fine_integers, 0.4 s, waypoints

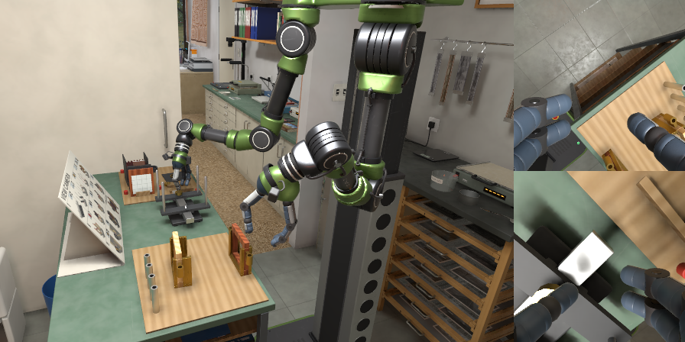R 451 -470 957, 0 -1 -100, -63 -77 1, 35, tips 0 -26 146, 12 26 147, -12 25 146. L 432 328 1185, 26 0 -97, 74 -64 20, 46, tips 0 32 145, 12 -31 147, -12 -31 147. Base. Camera 722 940 1605, -37 -85 -38, -92 39 4
45067,-46982,95667,29482,-10543,98,3467,0,-2631,14559,1151,2581,14690,-1152,2513,14622,43151,32771,118462,27294,12731,3611,4574,0,3185,14495,1151,-3105,14665,-1152,-3094,14659,0,0,0

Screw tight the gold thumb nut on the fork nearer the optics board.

43912,-43707,95548,29500,-10436,13,3477,0,-2645,14545,1152,2570,14695,-1151,2536,14619,43049,32850,118480,27280,12727,3609,4626,0,3219,14491,1152,-3120,14694,-1151,-3110,14656,-25,3,-1
